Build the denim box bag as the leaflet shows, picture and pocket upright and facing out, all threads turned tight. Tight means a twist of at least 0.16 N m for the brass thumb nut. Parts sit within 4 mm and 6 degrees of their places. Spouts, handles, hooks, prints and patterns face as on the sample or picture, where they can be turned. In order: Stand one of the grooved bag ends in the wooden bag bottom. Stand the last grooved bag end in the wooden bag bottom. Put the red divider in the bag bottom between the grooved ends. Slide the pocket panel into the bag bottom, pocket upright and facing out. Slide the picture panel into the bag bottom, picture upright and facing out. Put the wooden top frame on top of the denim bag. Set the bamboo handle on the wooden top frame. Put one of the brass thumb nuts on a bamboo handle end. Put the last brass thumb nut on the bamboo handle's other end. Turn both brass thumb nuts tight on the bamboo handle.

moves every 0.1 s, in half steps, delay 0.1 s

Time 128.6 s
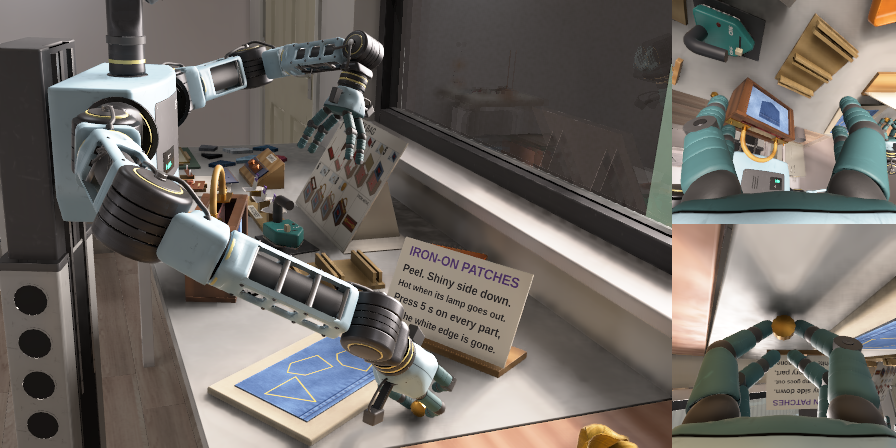C518 R536641492540574554420500560016t519484630i519516631m481505626r481494626e445567463 L501588643472591469575500434112t519566631i519434631m481434631r481566631e453553701

R499466502t500522490i500465480m500479487r500521488
R498454499t500519492i500467482m500482489r500518490
R497448501t500518492i500469483m500483490r500517491
R497446501t500517493i500470485m500485492r500515492
R497450501t500516494i500472487m500486493r500514493
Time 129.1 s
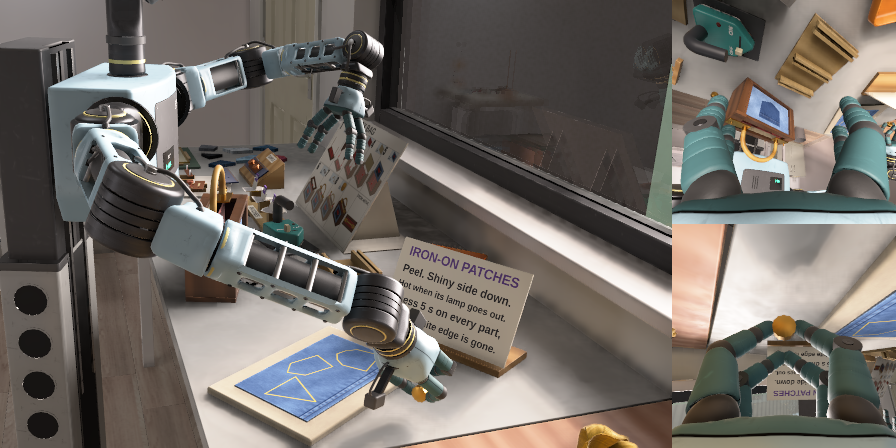C518 R536635492540574554420500560016t519484630i519516631m481505626r481495627e443565462 L501588643472591469575500433112t519566631i519434631m481434631r481566631e453553701

R497464501t500515495i500474488m500488494r500512494
R499478502t500514495i500475488m500489494r500511494
Rt500513495i500477489m500491495r500509495
Rt500512496i500480492m500493497r500507497
Rt500510497i500482493m500495498r500505498
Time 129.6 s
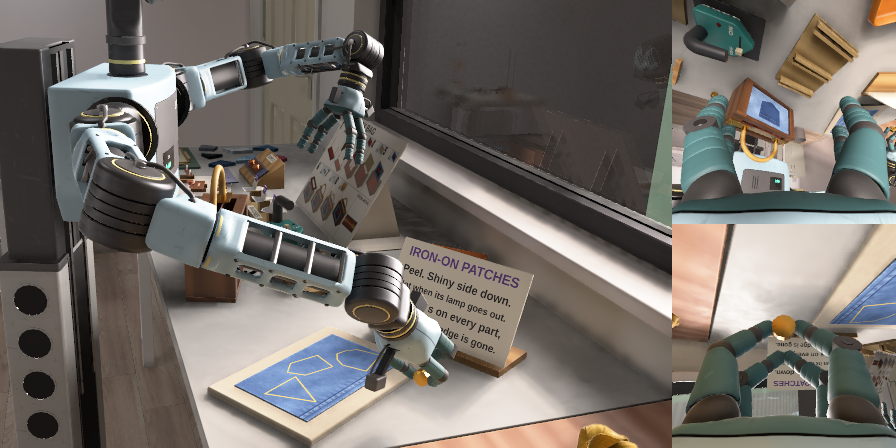C518 R536629492540574554420500560017t519483630i519516631m481506627r481494627e441563461 L501588643472591469575500434112t519566631i519434631m481434631r481566631e453553701

Ri500483493m500496498r500504498
Rt500509497i500484494m500497499r500503499
Rt500508497i500486494m500498499r500502499
Ri500487495m500499499r500501499
Rt500507498
Rm500499500r500501500
Rt500509497i500486494m500497499r500503499
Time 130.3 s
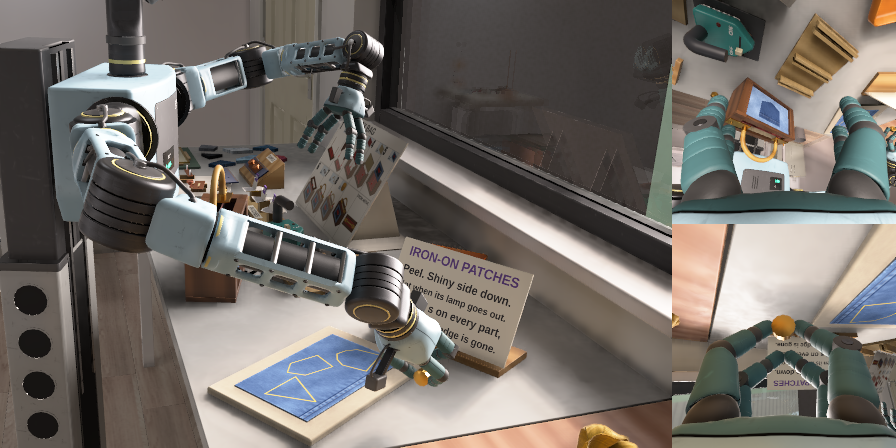C518 R536629492540574554420500560018t519482631i519516631m481507628r481493627e441563461 L501588643472591469575500434112t519566631i519434631m481434631r481566631e453553701

Ri500485494m500496499
hold
R497494501499496502500t500508497i500487495m500498499r500502499 L501498498
R499474502492480504500e527484510 L523500487e506500494
R499450502485458509500t500508498i500488496r500501500 L552500472
R500432507478440512500i500487495 L583500457
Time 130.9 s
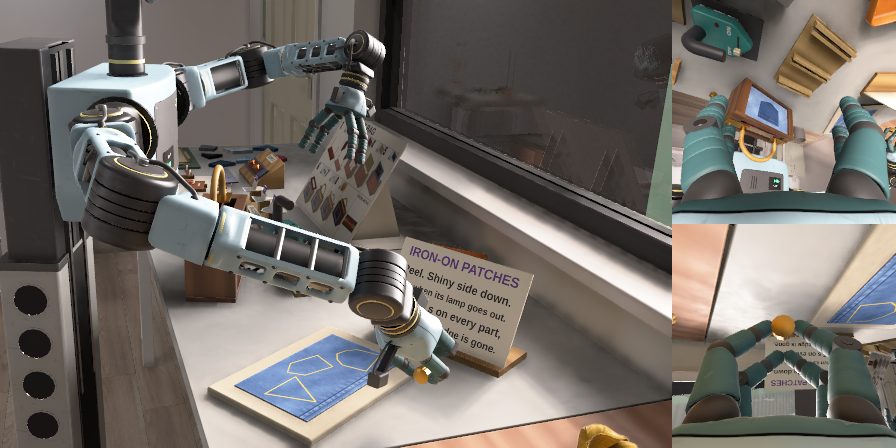C518 R536626492534577555415500552018t519482631i519516631m481507628r481493628e444562462 L504587642472591468575500434112t519566631i519434631m481434631r481566631e456553699

R498426511472428513500t500509497i500486495m500497499r500503499 L604500444
R493428517469422511500m500498499r500503499 L614502436
R489430524467418507500t500507498i500488496m500499500r500501500 L615502434
R485436531465418503500i500489496m500501500r500499500 L606500440
R481444536465418499500t500506498 L589500448
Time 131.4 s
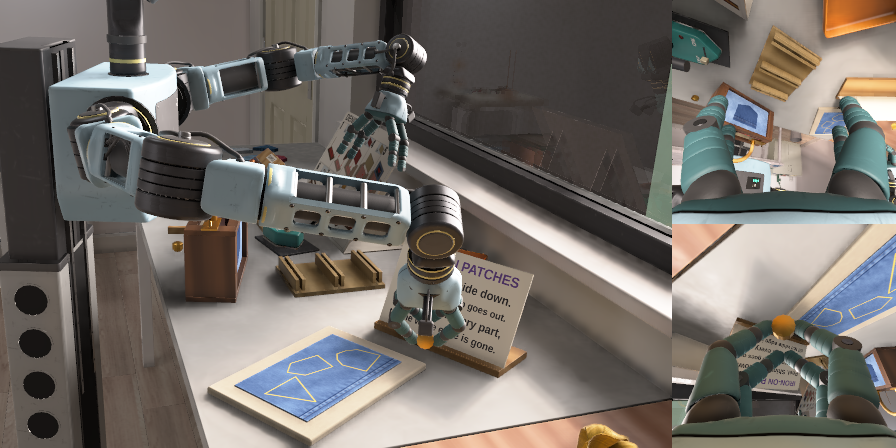C518 R535613495502589546400501503018t519483631i519517631m481507628r481493628e457555469 L527588630471590469574501433112t519566631i519434631m481434631r481566631e474551679

R478452541466418497500t500506498i500490496m500501500r500498500 L559500465
R476460544467418492500i500491497m500501501e530462531
R474466547467418488500i500490496m500501500
R470470550469420485500t500507498i500488496m500499500r500502500
R468474553472420481500t500508497i500487495m500497498r500503499 L499498502
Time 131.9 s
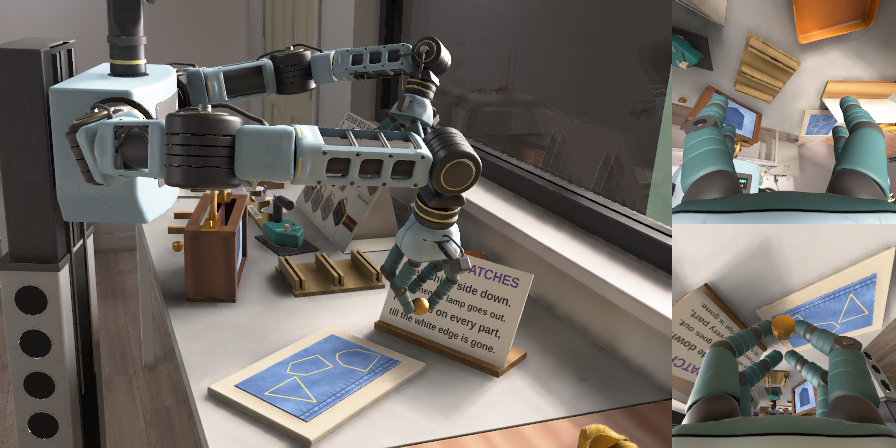C518 R530606502488597521414501449018t519482631i519517631m481508628r481491628e461548474 L535588626471591469575500433112t519566631i519434631m481434631r481566631e479551669

R467480555473420480500i500486495m500496498r500504498
R465484556477420477500i500487495m500498499r500502499
R465488556479420474500
R464488558484420470500
R463490557486418470500t500508497i500485494m500497499r500503499
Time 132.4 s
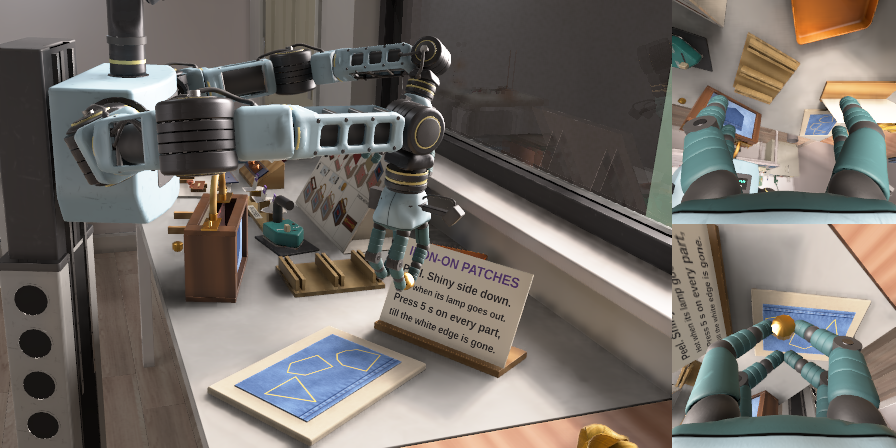C518 R524603513500600500454500411018t519483631i519517631m481507628r481493628e458545473 L535588626472591469575500433112t519566631i519434631m481434631r481566631e479551669

R461488556491418470500e472494481
R461488556495420468500
R462490554498420467500t500509497m500496498
R462490554502420468500t500510497i500484494r500504498
R463490552505420467500
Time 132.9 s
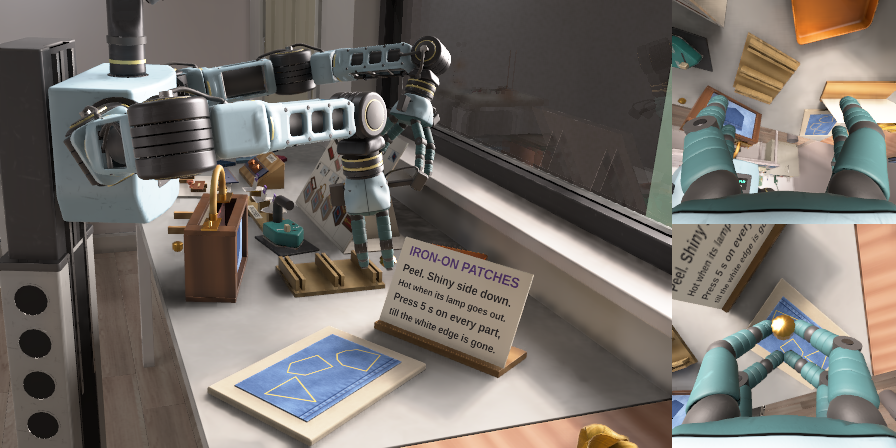C518 R517601524522598502509500400018t519483631i519516631m481506627r481493628e451546468 L535588626472591469575500433112t519566631i519434631m481434631r481566631e479551669

R463490552509420468500m500496498
R463490552514420468500
R463490552517420470500
R466490552520420473500t500509497i500485494m500497499r500503499
R467492550522418474500
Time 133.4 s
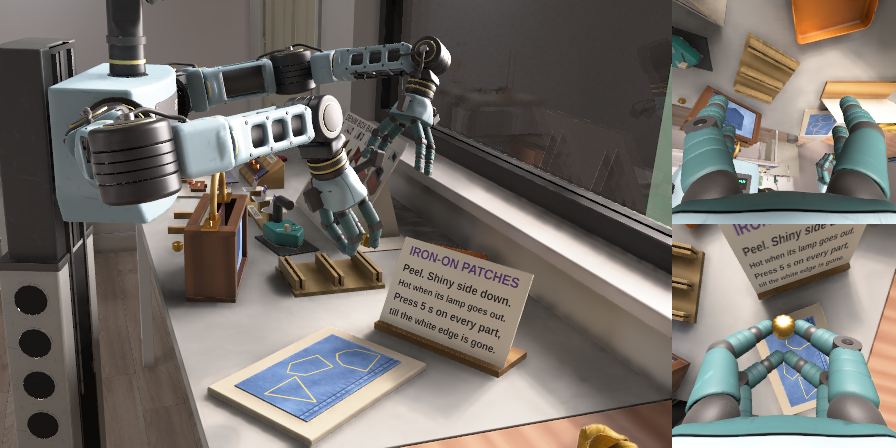C518 R511599535535590527561500420017t519483631i519516631m481506627r481493627e442552462 L535588626472591469575500433112t519566631i519434631m481434631r481566631e479551669

R467490550526418479500t500508497m500498499r500502499
R467492550528420480500i500486495
R470490550530420484500m500498499
R472492551533420486500
R473490552534420491500t500509497i500485494m500496498r500504498e524502506
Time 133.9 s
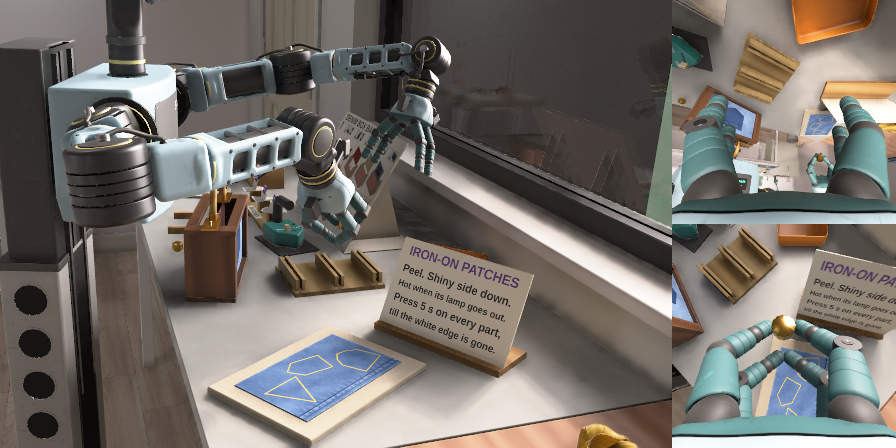C518 R504597546522578559594500465018t519483631i519517631m481507627r481493627e437557460 L535588625472591469575500434112t519566631i519434631m481434631r481566631e479551668

R474490550535424494500t500510497i500484494e539496514
R481492536527444496500
hold
R495496508
hold
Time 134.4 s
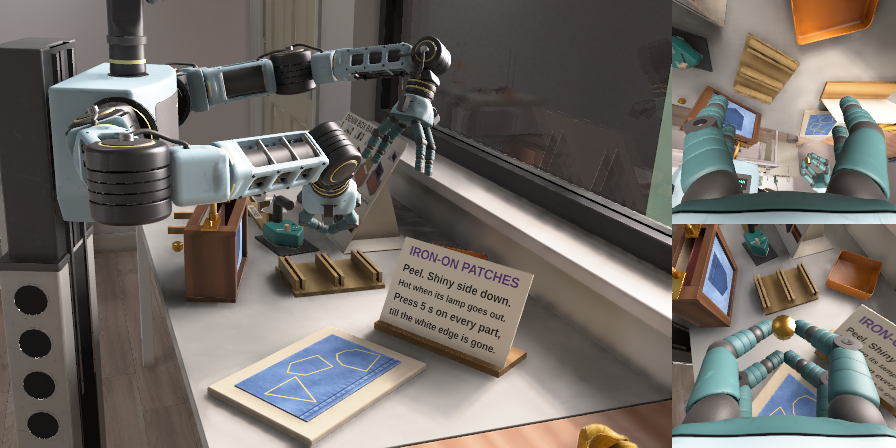C518 R501596552500567574600500500017t519483631i519517631m481506627r481493627e442557462 L535588626472591469575500434112t519566631i519434631m481434631r481566631e479551669

hold
Rt500508497i500485494m500498499r500502499
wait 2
Rm500497499r500503499 L496500502
Rt500510497i500484494m500496499r500504499 L495500504
Ri500483493m500495498r500505498
hold
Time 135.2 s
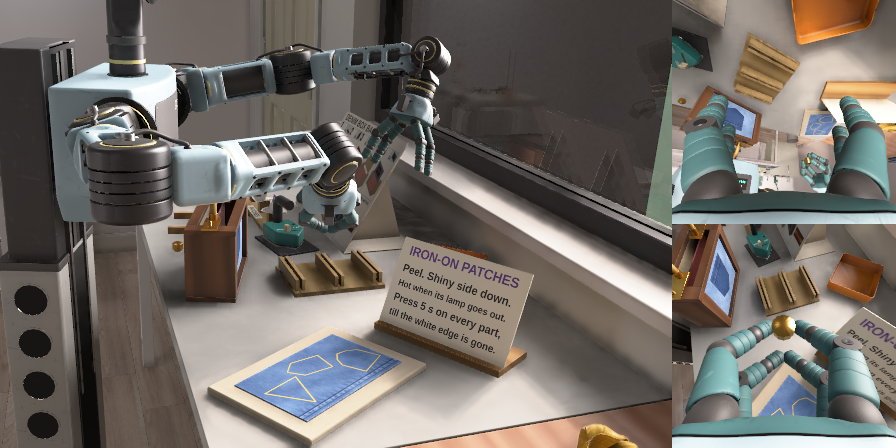C518 R500596553500567574600500500018t519483631i519516631m481506628r481493628e442556462 L535588626472591469575500434112t519566631i519434631m481434631r481566631e479551669

Rt500509497i500484494m500496498r500504498
Ri500485494m500497499r500503499
Rt500508497i500486494m500498499r500502499
Ri500487495m500499499r500501499
Rt500507498m500499500r500501500 B497501500
B489505500
Rt500509497i500485494m500497498r500503498 B477511500
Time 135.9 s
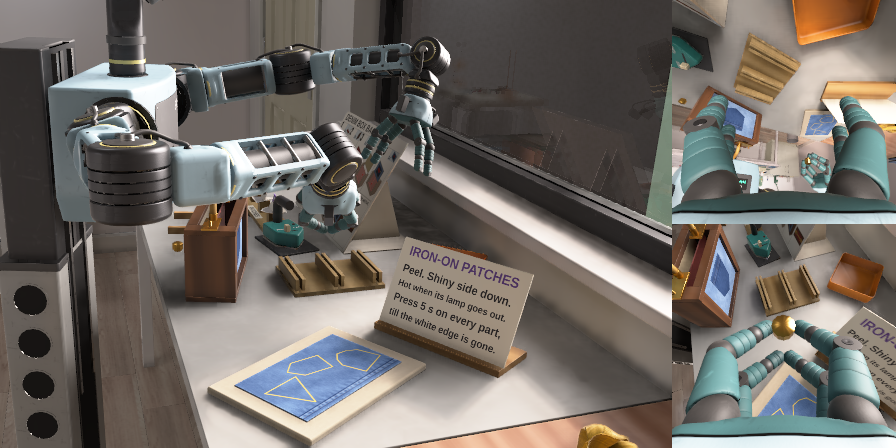C518 R500596553500567575600500500018t519483631i519516631m481507628r481493628e442556462 L534588626472591469575500434112t519566631i519434631m481434631r481566631e478551669

Rm500497498r500503498 B465517499
Rt500508497i500486495m500498499r500502499 B456522499
B449525499
Rt500509497i500485494m500497499r500503499 B445526500
Rt500510497i500484494m500496498r500504498 B444527499
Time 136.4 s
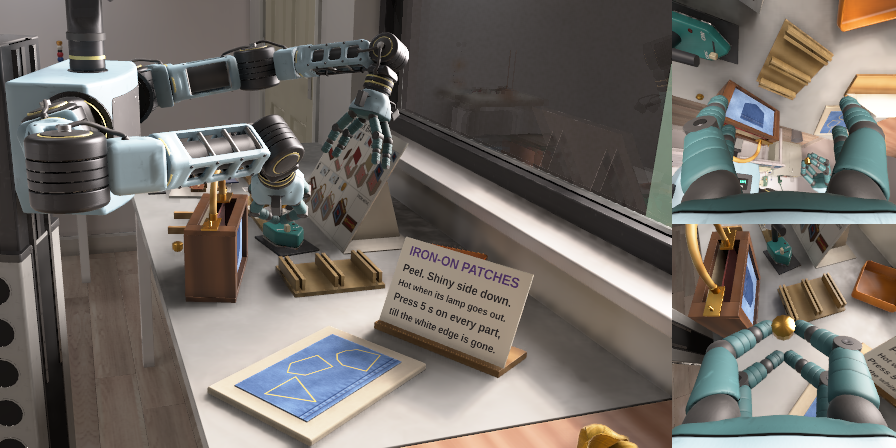C518 R477595563500567574600500500018t519483631i519516631m481507628r481493628e422556471 L511588637472591469575500433112t519566631i519434631m481434631r481566631e459551679

Rm500495498r500505498 B446526499
B450524499
B456521500
Rt500509497i500485494m500497499r500503499 B465517500
B477512500
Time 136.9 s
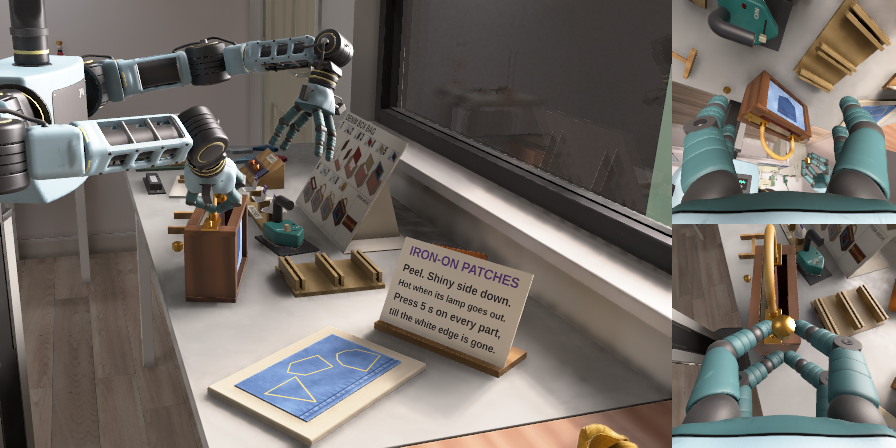C518 R448595577500567574600500500018t519483631i519516631m481506627r481493628e390556486 L482588650472591469574500433112t519566631i519434631m481434631r481566631e427551692

Rt500508497i500486495m500498499r500502499 B489506499
Ri500487495m500499499r500501499
hold
Rm500498499r500502499
Rt500510497i500484494m500496498r500504498
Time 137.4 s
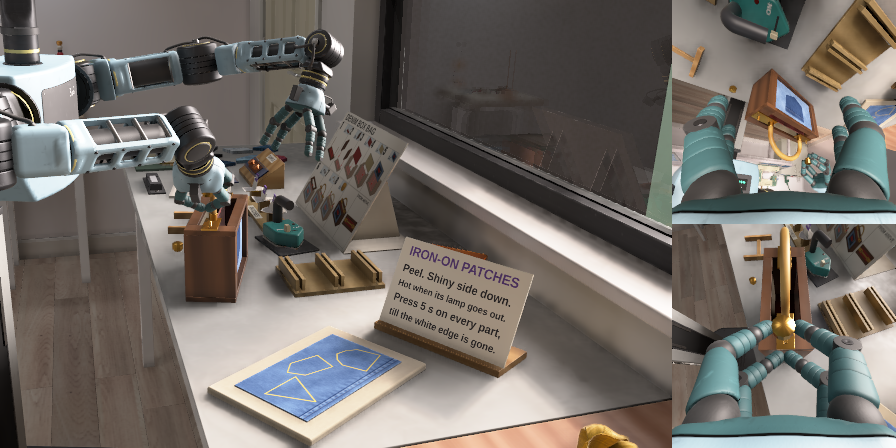C518 R447596577500567575600500500018t519483631i519516631m481507627r481493627e387556487 L481588650471591469574501433112t519566631i519434631m481434631r481566631e425551694

Rt500511496i500482492m500494497r500506497
hold
Ri500482493
Rr500506498
Ri500482492m500494497
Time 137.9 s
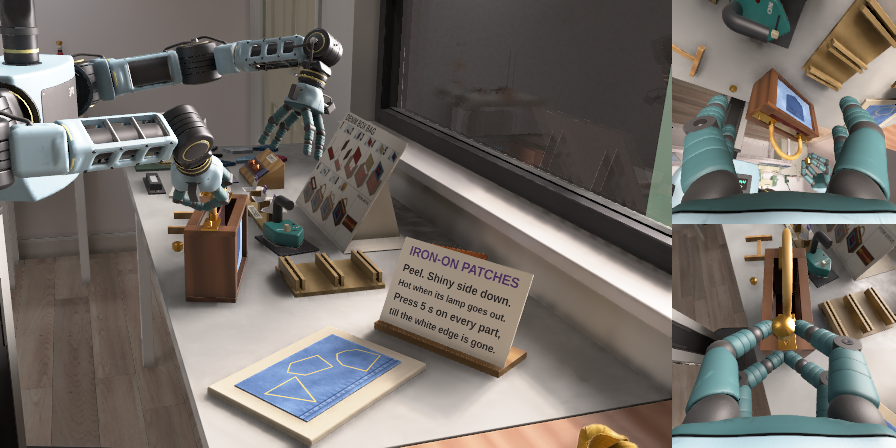C518 R446596577500567574600500500017t519483631i519516631m481506627r481494627e387556487 L480588651472591469574500433112t519566631i519434631m481434631r481566631e425551694

hold
L496498502
hold
Ri500483493m500495498r500505498
R499504502
R502518504499500497500
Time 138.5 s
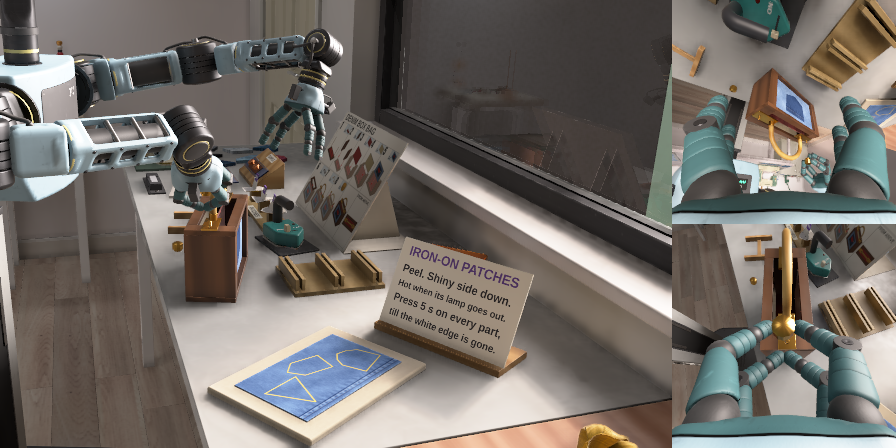C518 R446596577500567574600500500017t519483631i519516631m481506627r481494627e387556487 L480588651472591469574500433112t519566631i519434631m481434631r481566631e425551694

R506534506501498496500
R507544507
R506544506t500510497i500484494m500496498r500504498
R502530504
hold
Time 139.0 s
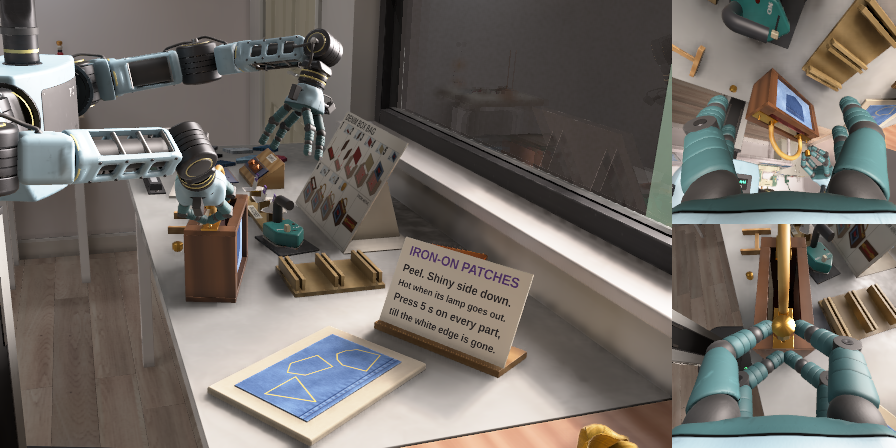C518 R447603578501566575600498501017t519483631i519516631m481506627r481494627e389558487 L480588651472591469574500433112t519566631i519434631m481434631r481566631e425551694

Rt500509497i500485494r500503499
Rm500497499r500502499
Rt500508497i500486495m500498499
Rr500502499
hold
Rm500497499
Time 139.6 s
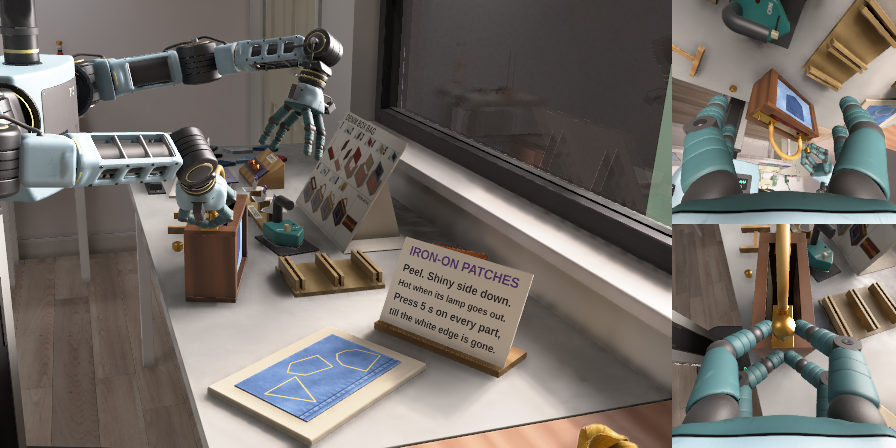C518 R447604578501567575600498501017t519483631i519516631m481506627r481494627e389558488 L480588651472591469574500433112t519566631i519434631m481434631r481566631e425551694

Rt500509497i500484494m500496498r500504498
Rt500510497
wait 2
R499506502t500509497
R499514502
R499520502i500485494m500497499r500502499
R499522502t500508497m500498499
R497520501i500486494
R497520501
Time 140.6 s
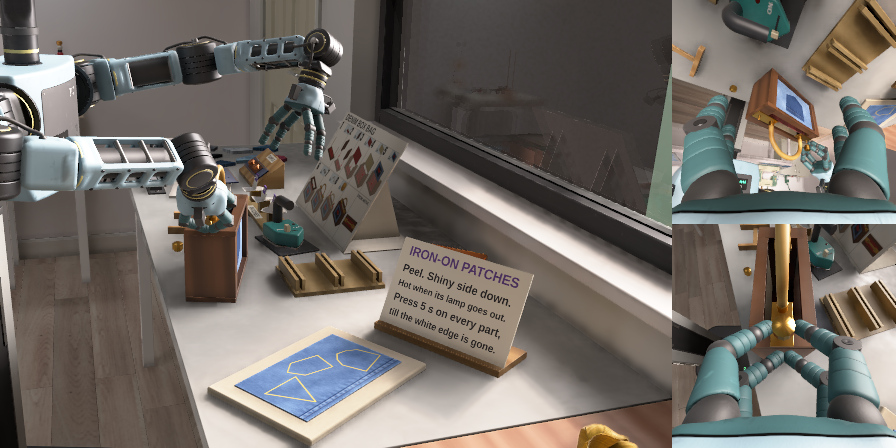C518 R447607579501567575600498501018t519483631i519516631m481507627r481493628e390559488 L480588651472591469574500433112t519566631i519434631m481434631r481566631e425551694

R497518501t500509497i500485494m500497499
R497516501t500510497i500484494m500495498r500505498
R500510500t500511496i500483493m500494497r500506497
hold
hold
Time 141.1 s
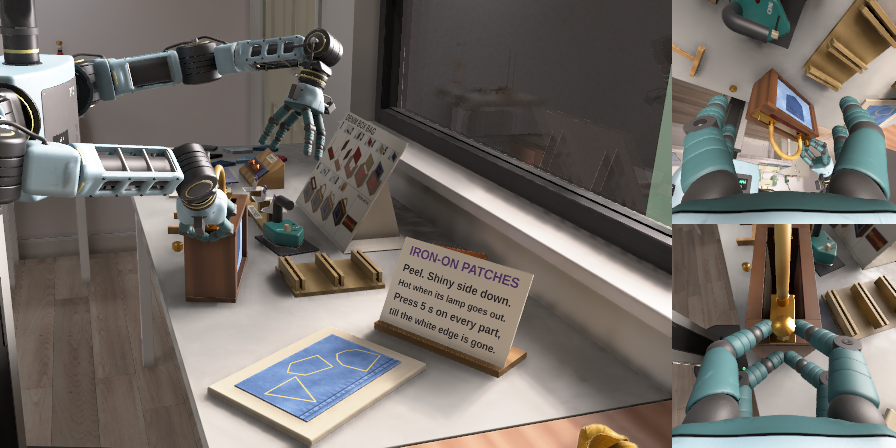C518 R447610579501566575600498501017t519483631i519516631m481506627r481494627e390560488 L480588651472591469574500433112t519566631i519434631m481434631r481566631e425551694

R499502502m500495498r500505498
hold
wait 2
Ri500482493m500494497r500506497 L465508499504500498500t500488500i500512500m500512500r500488500
L431518496507502493500
L395528493512502489500t500489500r500488500
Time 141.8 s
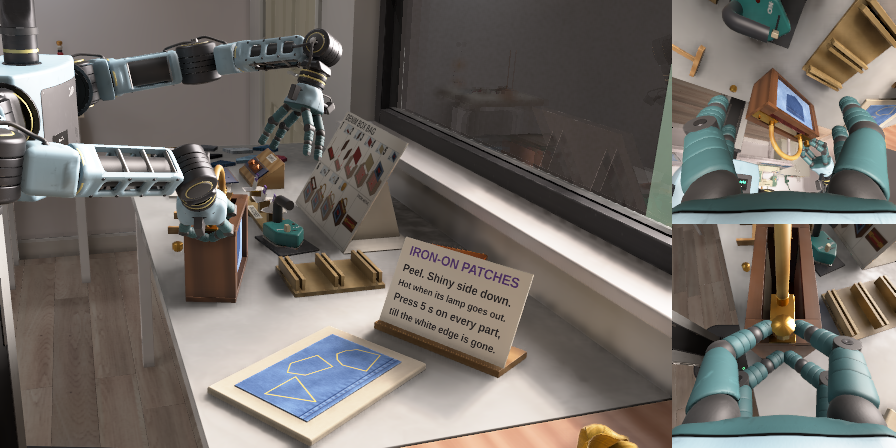C518 R447610579501566575600498501017t519482631i519516631m481506627r481494627e390560488 L478589650472591470574500433105t519560632i519439632m481439632r481561631e423551699

Rt500512496m500493497 L371534492513502487500t500489500i500510499m500510499r500489500
Rr500507497 L358538491513502487500t500488500i500510500m500510500r500489500
Ri500482492 L352540489513502487500t500489500i500511500m500511500r500489500
L352542489513502487500t500490500i500511500m500511500r500489500
L352542489515504488500t500496500i500510500m500510500r500496500e449504553
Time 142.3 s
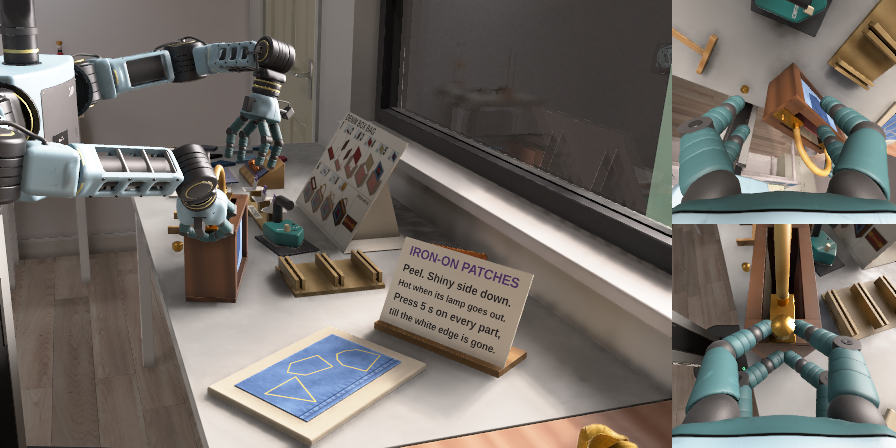C518 R447610579501566575600498501017t519482631i519516631m481506627r481494627e390560488 L456595649480596478574500432075t519544631i519453631m481453631r481546631e413553714

L355548488516504487500t500496500i500504500m500504500r500496500e455504542
L359558489516504487500i500504500m500504500r500496500e464506534
Ri500483493m500494497r500506497 L371576489516502487500t500492499i500511499m500511499r500487499e478510519
L387592490516502487500t500499500i500502500m500502500r500497500
L413612491513504487500
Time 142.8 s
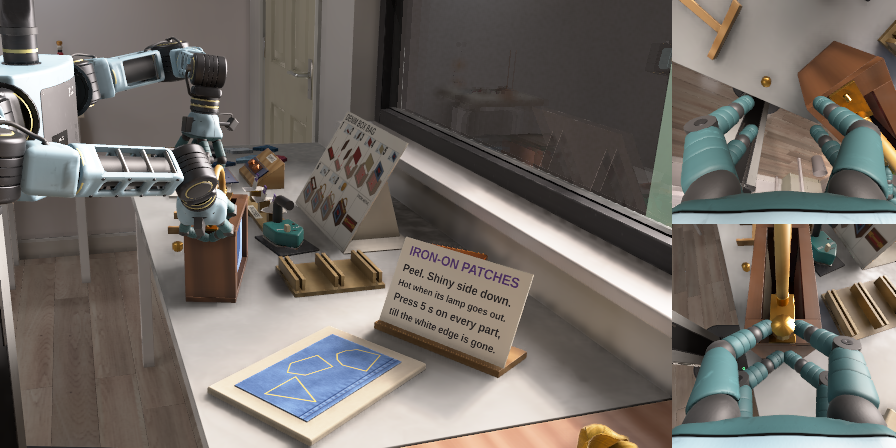C518 R447610579501566575600498501017t519482631i519516631m481506627r481494627e390560488 L426608646492599491572500431054t519535631i519465631m481465631r481535631e404555723

L436622492513504487500i500497500
L457618496509502489500m500498500
L472602499508502491500
L483570501
hold
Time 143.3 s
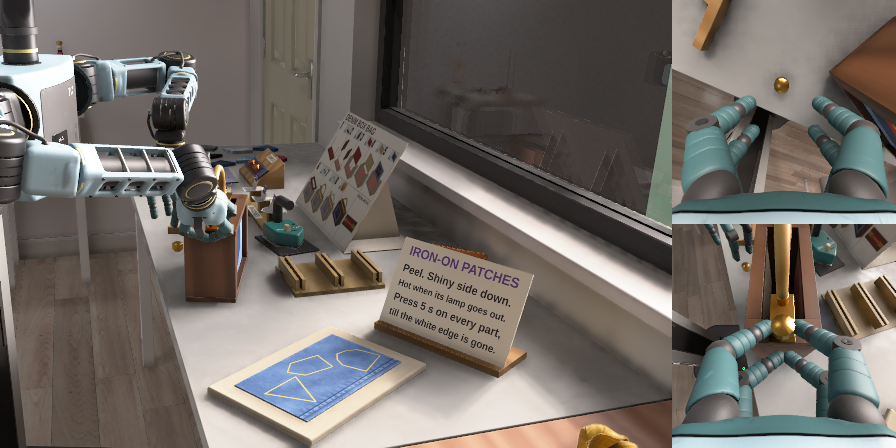C518 R447610579501566575600498501017t519482631i519516631m481506627r481494627e390560488 L416630645499600499571500430058t519537631i519463631m481463631r481537631e408563720

hold
hold
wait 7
L502500501
Rt499511496i501483493r500505497
Ri501483493
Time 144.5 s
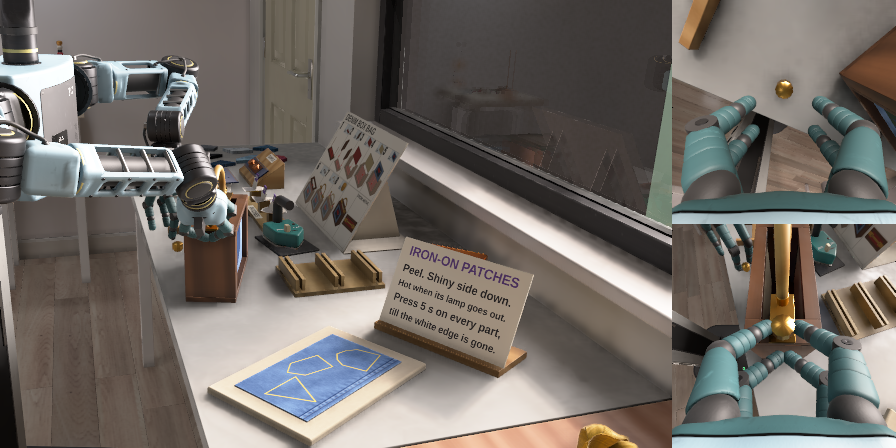C518 R447610579501566575600498501017t519482631i519516631m481506627r481494627e390560488 L416633645500600500571500430058t519537631i519463631m481463631r481537631e408564720

Ri501483493 L500500500
Rt500512496i501483493r500506497
Ri501481492m500493496r500507496
Rt500513495i501481491m500492496r500508496
Ri501481492 L499502502t500494500i500506500m500506500r500494500
Ri501480491 L499520502t500488500i500512500m500512500r500488500
Rt500514495i501480491m500492496r500509496 L499542502t500488500i500512500m500512500
Ri501479491m500491496 L499556502t500496499i500507499m500507499r500493499e507522490
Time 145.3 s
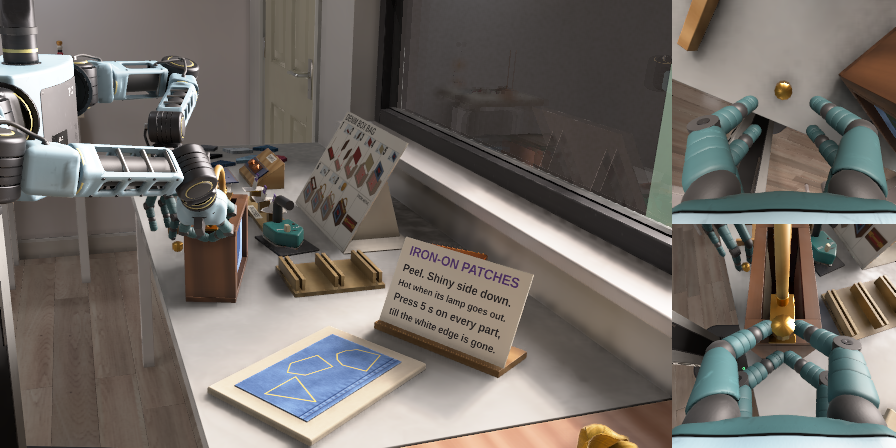C518 R447610579501566575600498501017t519483630i519516631m481505627r481494627e390560488 L416635646500600500571500430044t519529631i519470631m481469632r481530632e408565720

Ri501479491 L497558501t500484495i500524492m500524492r500476492e508518491
Ri501479491 L497542501t500493499i500509498m500509498r500491498e507514490
Ri501480491m500492496 Lt500485495i500521492m500522492r500479492
Rt499513495i501480491r500508496 Lt500506502i500491503m500491503r500509503
Rt499513496i501481492 Lt500504502i500494503m500494503r500506503
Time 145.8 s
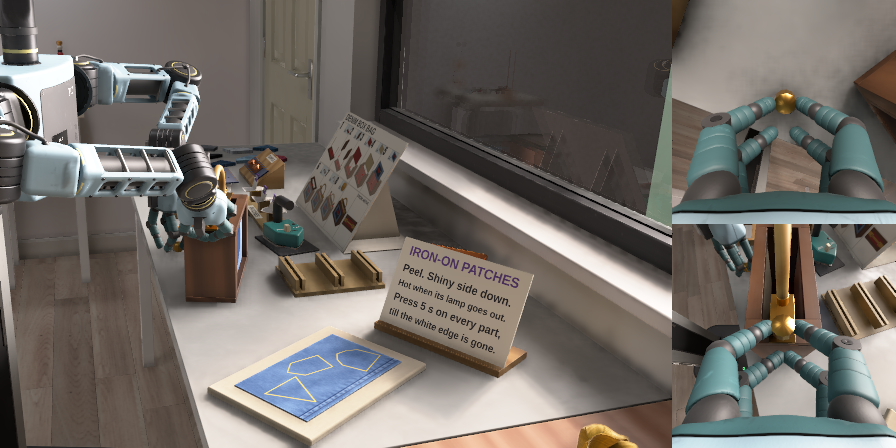C518 R447610579501566575600498501017t519483630i519516631m481505627r481494627e390560488 L416643646500600500571500430018t519519629i519484628m481487628r481513628e409567719

Rt500512496i501481492m500493497r500507497 Lt500494499i500509498m500503500r500496500
Ri501482492 Lt500482493i500526489m500523489r500477489
Ri501482493m500494497 Lt500473487i500538478m500536478r500464478
Ri501482493r500506497 L500496500t500480491i500529484m500523487r500477487
Ri501483493 L500482500t500485495i500523490m500512495r500488495
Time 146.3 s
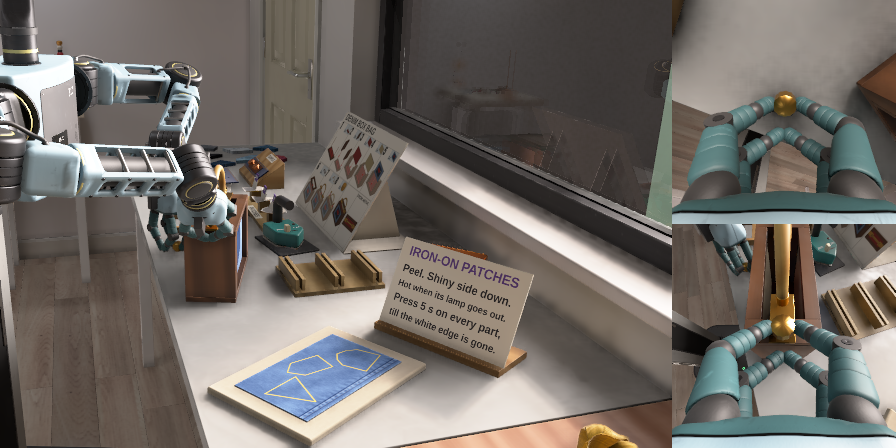C518 R447610579501566575600498501017t519482631i519516631m481506627r481494627e390560488 L416644646500600500571500430016t519517629i519485629m481495625r481505625e409568719

Rt499511496i502483493m500495497 L500464500t500490497i500517493m500506498r500494498
Ri502483493 L499450502t500493499i500512496m500502500r500498500
Ri502483493 L499444502t500495499i500509497m500499501r500501501
Rt500512496i502483493m500494497 L499442502t500497500i500506499m500497502r500504502
Ri502482492m500493497r500507497 L498446499t500498500i500504499m500495502r500505502
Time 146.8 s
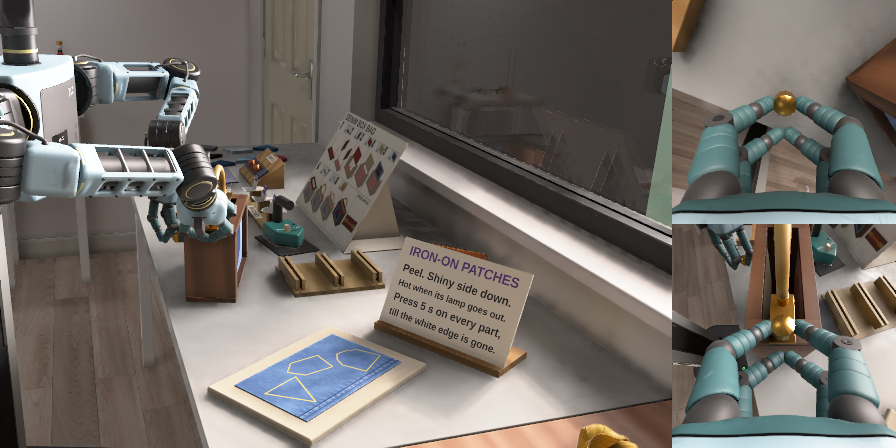C518 R447610579501566575600498501017t518482630i519516631m481506627r481494627e390560488 L416637646500600500571500430018t519518630i519484630m481493627r481507627e408565720

Rt500513496i502481492 L498462499t500499500i500502500m500494502r500506502
Ri502481492 L497478501r500505502
Ri502481492 Lt500499500i500501500m500495502r500505502
Rt500512496i502482493 Li500501500
Rt500511496i502483493m500495497r500505497 L499500502t499500500m500497501
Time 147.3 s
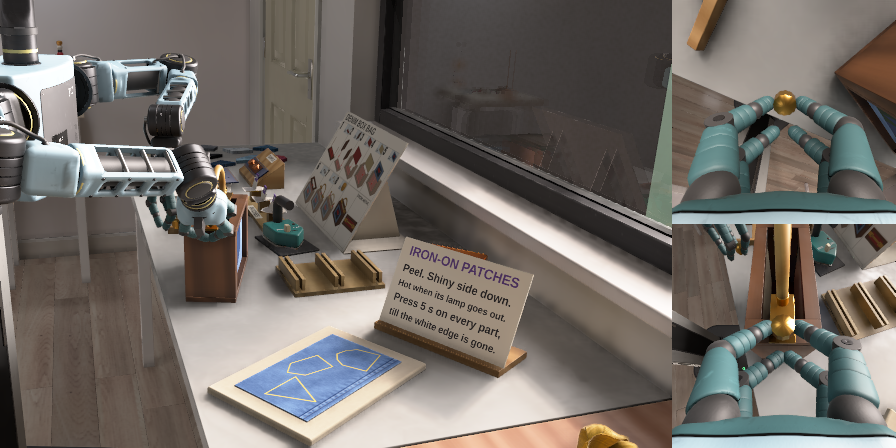C518 R447610579501566575600498501017t519483631i519516631m481506627r481494627e390560488 L416630646500600500571500430020t519519631i519483631m481486630r481514630e407562720

Ri502484494m500495498r500505498 Li500500499r500502500
Rt500510497i502485494m500496498r500504498
Ri502485494 Lt500499500i500501500
Ri502485494
Ri502485494
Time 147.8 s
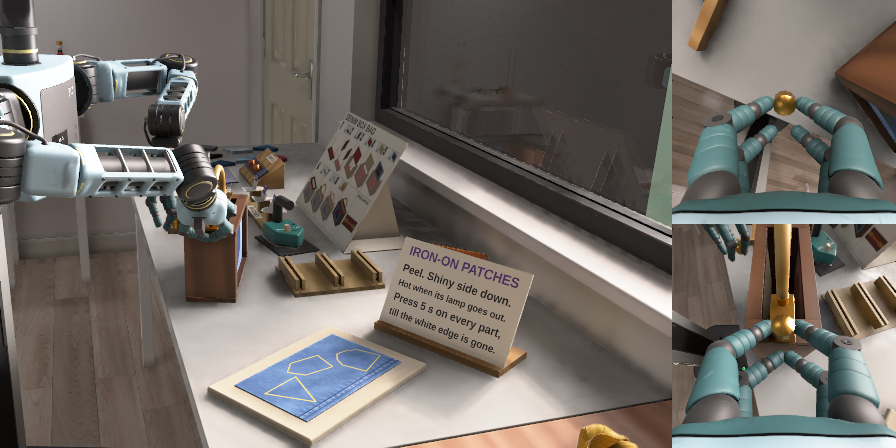C518 R447610579501566575600498501017t519482631i519516631m481506627r481493627e390560488 L416630646500600500571500430021t518519631i519482631m481484631r481516630e407562720

Ri502485494
Ri502485494m500496498r500504498
Ri502486495
Ri502486495m500497499
Rt500507498i501489496m500498499r500503499 L500494500
Rt500502500i500496499m500499500r500501500 L503474499500504500500
Rt500499500i500501500m500501500r500499500 L509446497500510500500t501497499i500505498m500503499r500497499
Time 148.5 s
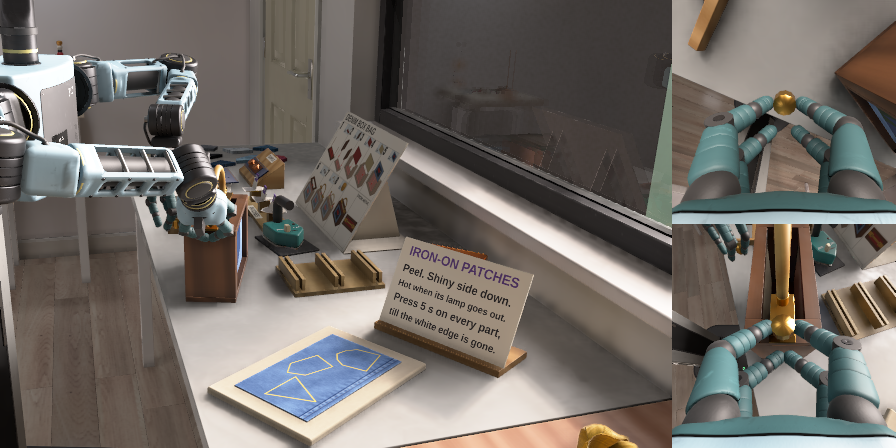C518 R447610579501566575600498501018t519482631i519516631m481506628r481493628e390560488 L416629646500600500571500429021t518519631i519482631m481484631r481516630e407562720

Rt500497500i500503500m500503500r500497500 L522418495500526500500t501490497i500516494m500514495r500486495
Rt500495500i500505500m500505500r500495500 L536398493500542500500t500482492i500527486m500525487r500474487
R497498501t500494500i500507500m500512502r500488502 L548386489500556500500t500477489i500533481m500530482r500470482e510448485
R497492501i500505500m500513503r500488503 L556382487500566500500t500480491i500530484m500519488r500481489e513448480
R497470501t500499500m500511503r500489503 L560380485500572500500t500483493i500527486m500516491r500484491e518450473
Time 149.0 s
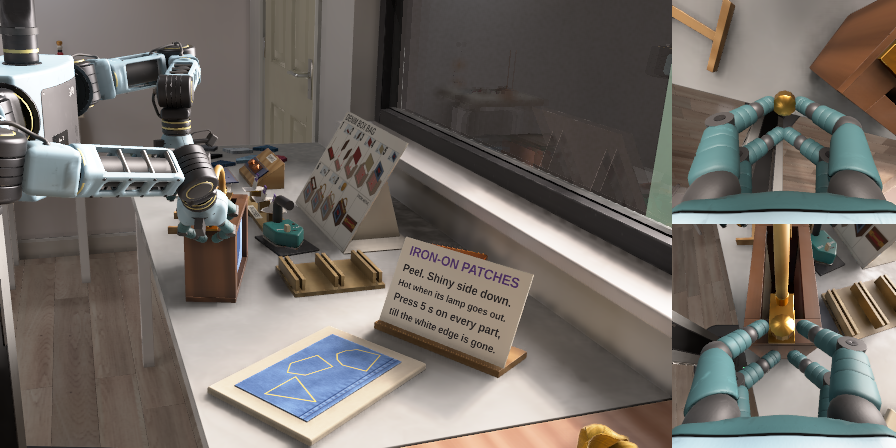C518 R447610579501567575600498501031t519475631i519523631m481516629r481484629e390560488 L424610644500600500549500413016t519517630i519484630m481495627r481505626e408553719

R497448501498498499500t500499500i500504500m500509502r500491502 L563382484500574500500t500484493i500525487m500514492r500486492e520456470
R501436503488484497500i500503500m500506501 L563384484500576500500t500485494i500524488m500513493r500487493
R502440504476470496500m500505500r500496500 L562392486500578500500
R507456507463454495500e571454542 L559414486500580500500t500486495i500523489m500512494r500488494
R509474508455444492500r500498500e586446559 L554446487498580499500
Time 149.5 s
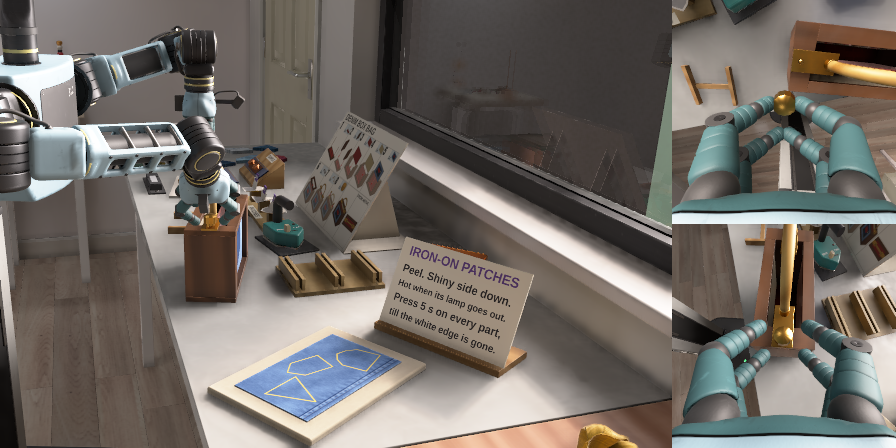C518 R448601579495572569599497510035t519474631i519526631m481525631r481475631e392557489 L435590641499600500504500400016t519517630i519484630m481495627r481505627e412547714

R509484508451438487500r500499500 L545496489499580497500
R506490509451436484500 L533540493499576497500t500486495i500522490m500511494r500489495
R505494511451436480500 L519566496499564497500t500487495i500521491m500510495r500490495
R505496511453438474500 L508574498500548500500i500520491
R503496509455438470500 L503558499500530500500t500488495m500509495r500491495
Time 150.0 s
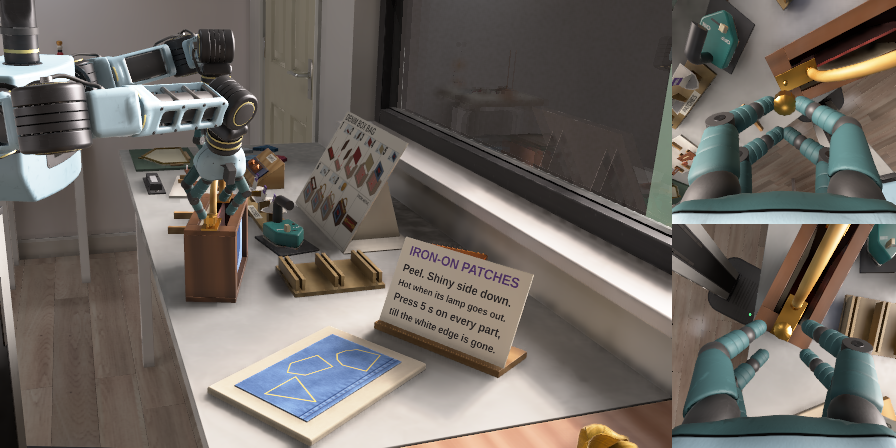C518 R449599580481593533583498555036t519474631i519526631m481526631r481474631e410546504 L443594639500600500452500412017t519517630i519484630m481494627r481506627e416550710

R503496509458436465500 L500536500i500519492r500491496
R503496507460436462500e525460550 Lt500488496m500509496r500492496
R503496507466440461500e519476536 L497506501i500520491m500510495r500491495
R501498506475456472500 Lt500487495i500521490r500490494
hold
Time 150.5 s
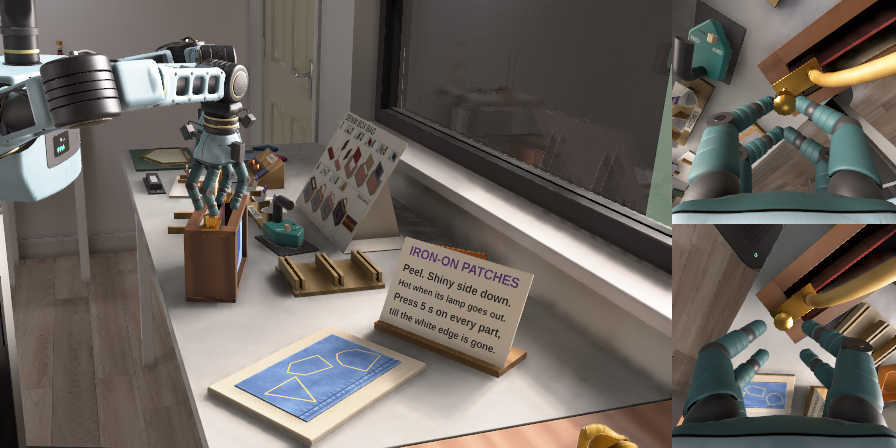C518 R451599580497600502553500585036t519474631i519526631m481526631r481474631e415539512 L443599639500600500446500416017t519517630i519484630m481494627r481505627e416552710

hold
R498500499 Li500520491r500491496
hold
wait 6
L496498499
hold
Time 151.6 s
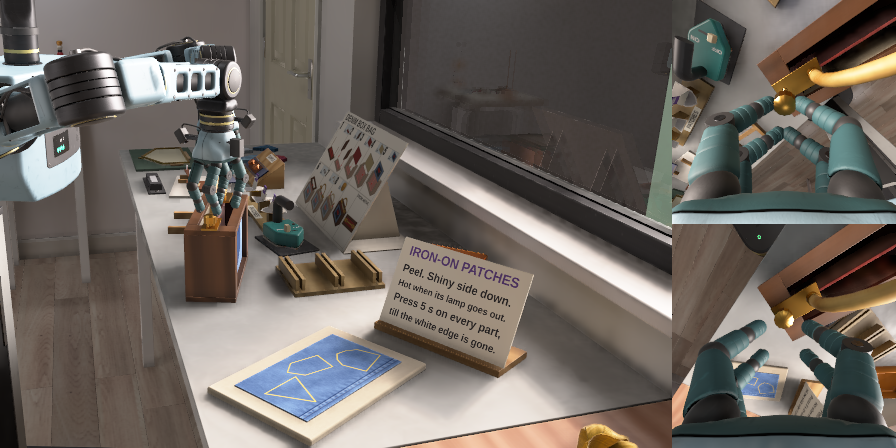C518 R451599580500600500550500587036t519474631i519526631m481526631r481474631e415539513 L443599639500600500446500416017t519517630i519484630m481494627r481506627e416552710

hold
hold
R498512499t500501500i500499500 L498508499
R498526499t500506498i500491498m500491498r500509498 L498516499
R498536499t500502500i500498500m500497500r500502500 L498522499t500488496
R498538499t500508498i500488497m500489497r500512497 L498522499
